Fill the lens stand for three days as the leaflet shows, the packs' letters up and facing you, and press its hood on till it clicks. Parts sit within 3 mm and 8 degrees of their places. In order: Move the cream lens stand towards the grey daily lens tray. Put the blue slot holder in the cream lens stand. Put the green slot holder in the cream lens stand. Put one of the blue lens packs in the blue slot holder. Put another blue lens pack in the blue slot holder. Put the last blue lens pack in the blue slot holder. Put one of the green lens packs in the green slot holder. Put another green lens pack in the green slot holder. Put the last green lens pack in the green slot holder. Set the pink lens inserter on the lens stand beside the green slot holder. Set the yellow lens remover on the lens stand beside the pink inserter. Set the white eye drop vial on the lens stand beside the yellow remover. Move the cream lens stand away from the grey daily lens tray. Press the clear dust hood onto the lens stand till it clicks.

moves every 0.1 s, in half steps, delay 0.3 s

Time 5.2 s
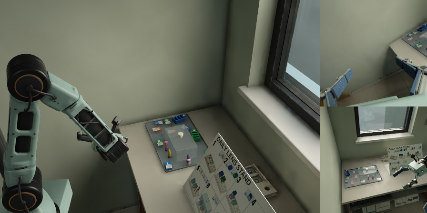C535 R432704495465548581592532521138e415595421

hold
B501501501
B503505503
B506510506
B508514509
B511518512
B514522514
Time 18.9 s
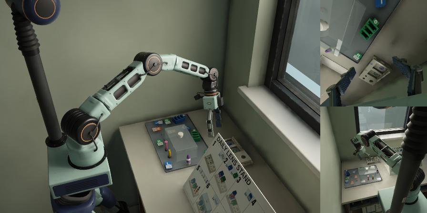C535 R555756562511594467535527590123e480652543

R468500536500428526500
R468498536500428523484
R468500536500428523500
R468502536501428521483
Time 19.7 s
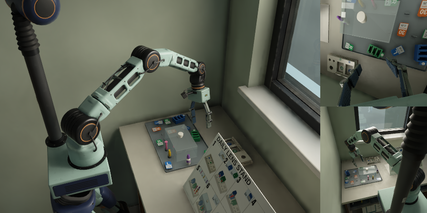C535 R540755578508597476428522565083e479646541

R473504530502426517500
R475504528503426515491
R475502528503426515500
R475502528503426515500
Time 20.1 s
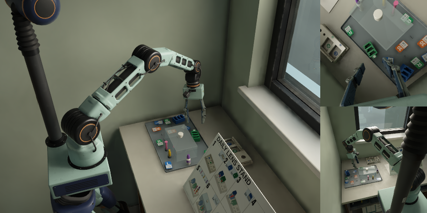C535 R533756585506598481402509516061e480645539

R476504527503428513500
R476504527504426511500
R476504527506424512500
R477504525504426511500
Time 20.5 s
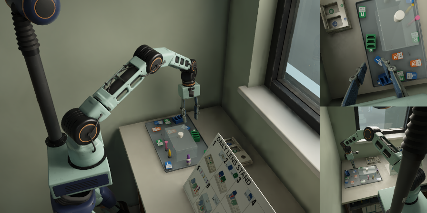C535 R528756592504599486408498460052e481645538

R478506524505426509500
R477506525505426509500
R478506524507424508500
R480506522505426507500
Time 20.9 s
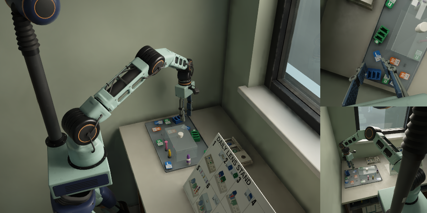C535 R523757597503600491446494416052e483646536

R481506521506430505500
R485506519506436505500
R487508516505444504500
R490508512503456503500
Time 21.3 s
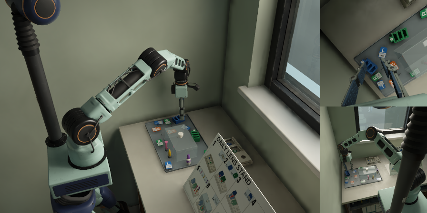C535 R517758602501600495500495400052e485648535

R490508510503468503500
R495508503503478500500
R497506503503488500500
hold
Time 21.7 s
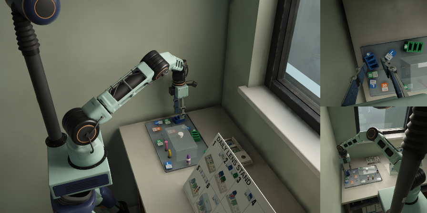C535 R514760606500600499542499409052e487650534

hold
hold
R502508501500502500500
R502516504
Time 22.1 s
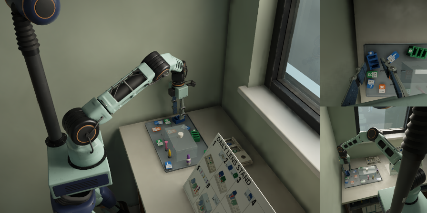C535 R514761607500600501551501414052e488651533

R500518503
R502514501
R500514500
R500512500
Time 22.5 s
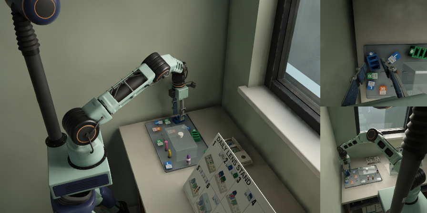C535 R514764607500600500551501414052e488652534

R500506500
hold
R500500500500502500479
hold
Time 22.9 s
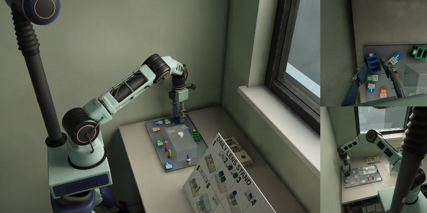C535 R514766607500600500550500414052e488654535

R500500500500500500500
hold
hold
hold
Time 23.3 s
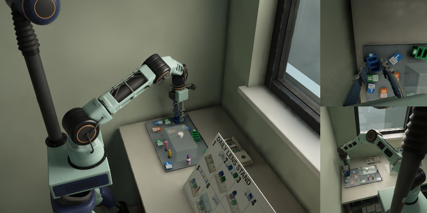C535 R514766607500600500550501413038e488654535

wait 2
R500490500
R500480500
R505470497500508500500
R512468489500520500500
R522468479500536500500
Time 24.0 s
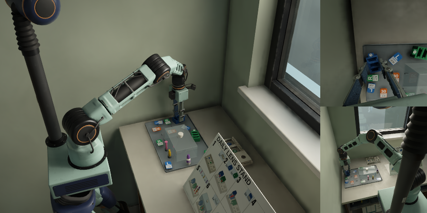C535 R514766607500600501550501413037e488654535

R530472470499550502500
R536476465499562502500
R543480460500572500500
R545484457498574499500
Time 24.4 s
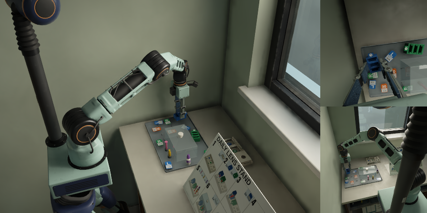C535 R517759605500600501536501407037e488649532

R544488458498574499500
R544490458498574499500
R545490457500574500500
R545492457500574500500
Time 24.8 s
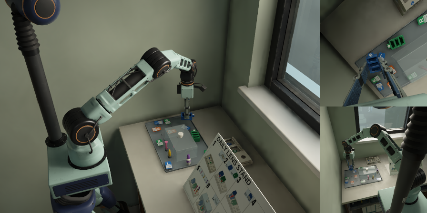C535 R526754596500600501485501401037e488644528

R544494458500574500500
R544496458498574499500
R544498458498574499500
R544500458500574500500
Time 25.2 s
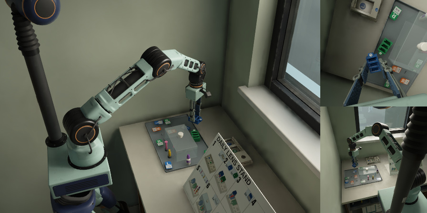C535 R536752587500600501434501425037e489642525

R544500458500574500500
R542500457500574500500
R544502458498574499500
R544502458500574500500
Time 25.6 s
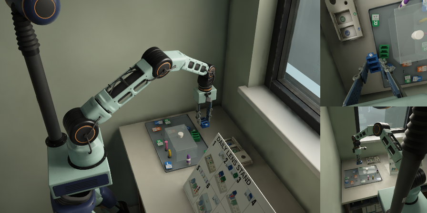C535 R546752578501600501404501474037e490641523

R543504460500574500500
R544504458500574500500
R544508458498574499500
R541508461498568499500
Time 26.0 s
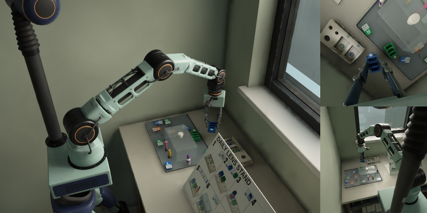C535 R555752569500600500405500531037e492644521

R537510463501562498500
R531510468501554498500
R526512475500544500500
R518512484498530499500
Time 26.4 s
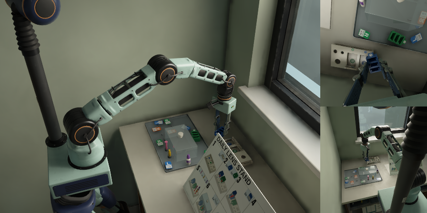C535 R565753560500600500435500576037e495648520

R512514489498520499500
R505508497
R501504498500502500500
hold
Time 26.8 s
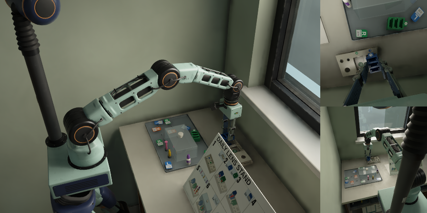C535 R571756554501600500464500593037e497652519

R500498500
hold
hold
R500502500
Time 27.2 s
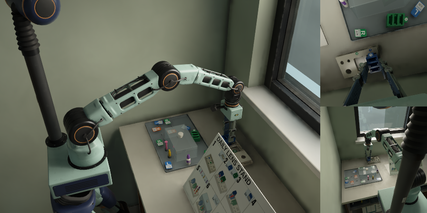C535 R571757553501600500468500595037e497654519

R500508500
R501510498
R501510498
R501512498
R500512500
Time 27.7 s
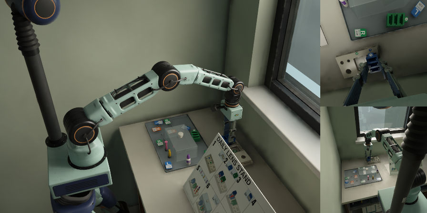C535 R571758553501600500468500595037e497654519

R500510500
R500508500
R500508500
R500508500
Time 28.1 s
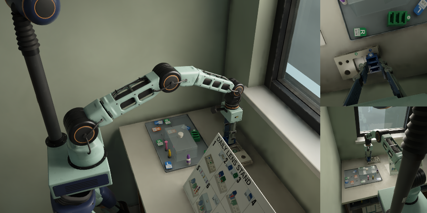C535 R572760553501600500468500595037e498656519

R500508500
R500508500
R500508500
R500506500
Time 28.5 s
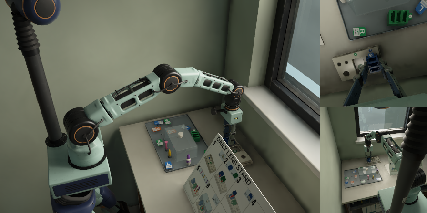C535 R572762553501600500468500595037e498657520

R500502500502502501510
R500502500502502501505
R500502500500500500500
hold
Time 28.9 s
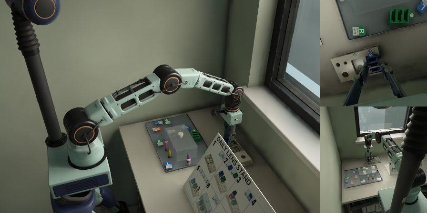C535 R572764553501600500468500595037e498658520

hold
hold
R500484500
R497468500
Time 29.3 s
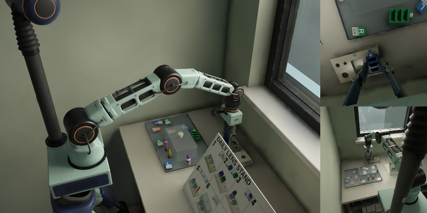C535 R572764553501600501469500595042e499658519

R485464506500502497500
R470470515501504496509
R449478525501508493500
R432484533500512490528
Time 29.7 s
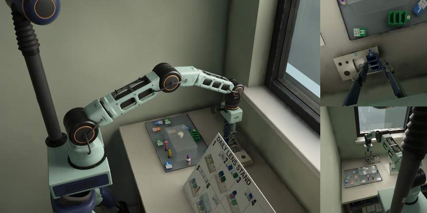C535 R571760553501600501469500595042e498655519

R416490540502514488500
R407498545503516487520
R409506542503516487500
R416512540502514488500
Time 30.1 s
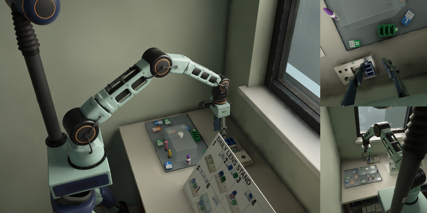C535 R559755559508600502476500597068e490641522

R432518533500512490500
R449522525501508493500
R466522516501506496500
R481520508
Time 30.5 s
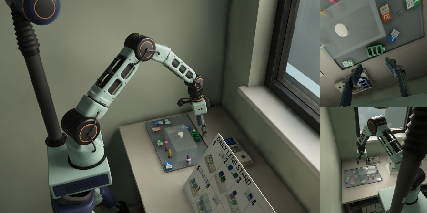C535 R539757568518598503487500599081e475629531

R492514504
hold
hold
hold
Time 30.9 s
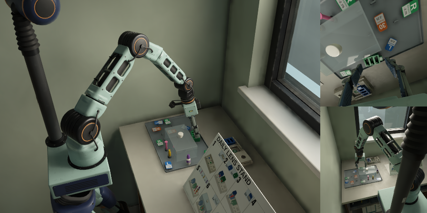C535 R533762571521598502491500600081e469628537

R498516499500502500500
R498530499
R498528499
R500514500
R500504500
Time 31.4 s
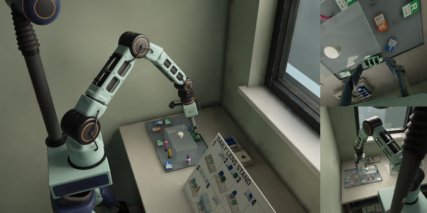C535 R533763572521598502492499600081e469629537

R500502500
R500502500500500500481
hold
hold
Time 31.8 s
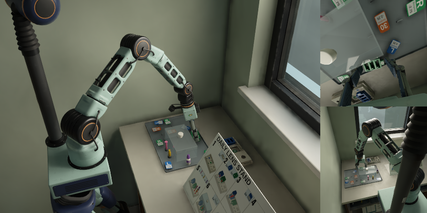C535 R532767571521598502492500600081e470632539

hold
hold
hold
hold
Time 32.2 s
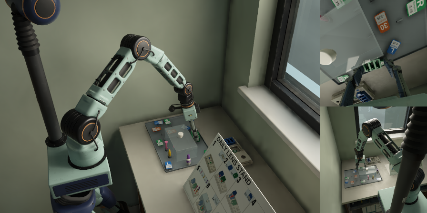C535 R532767571521598502492500600068e470632539

hold
R500490500
R500478500
R504468501500494500500
R512464502500486500500
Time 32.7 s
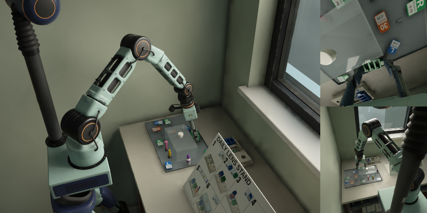C535 R532767571521598502492500600068e470632539

R526466503500472500500
R539470503500460500500
R547478505500448503500
R553488504502440501500
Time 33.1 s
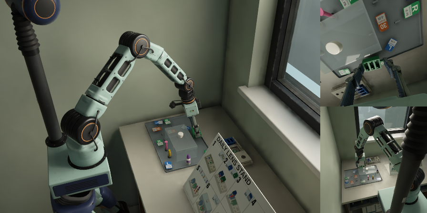C535 R534760572521598504484500599068e469628536

R556498504502438501500
R555506506503440500500
R549514506501442498500
R543522504501448498500
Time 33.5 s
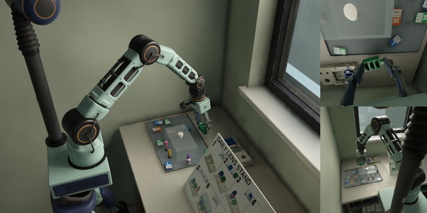C535 R545756573517598511446500584068e479629526

R536528503501458498500
R529534503501468498500
R519532502500480500500
R509528502500490500500
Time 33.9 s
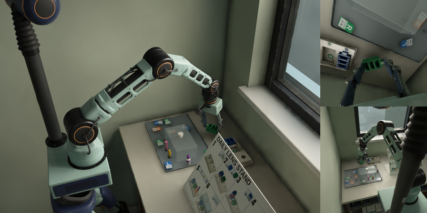C535 R555760574512598517416500555068e491639517

R502520501501496498500
R500514500
R500506500
R500502500500500500510
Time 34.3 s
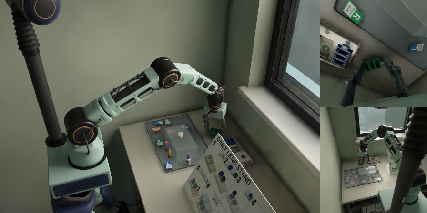C535 R559766574509598519410500543068e497648515

R500500500500500500509
hold
hold
hold
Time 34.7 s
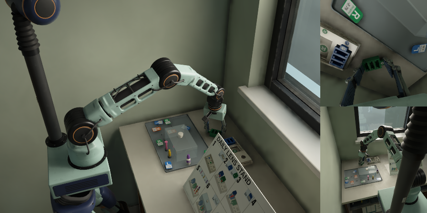C535 R559768574509598519409500542070e497649515

hold
R500484500
R500466500500498500500
R500454500497490497500
R500452500491480492500
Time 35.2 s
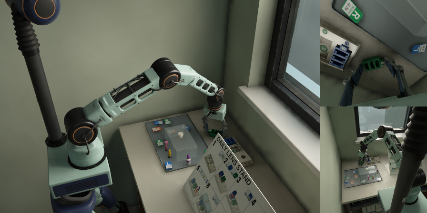C535 R559767574509598519409500542077e497649515

R502456501484462485500
R500464500479446481491
R499476502474438479500
R502484501471436479482
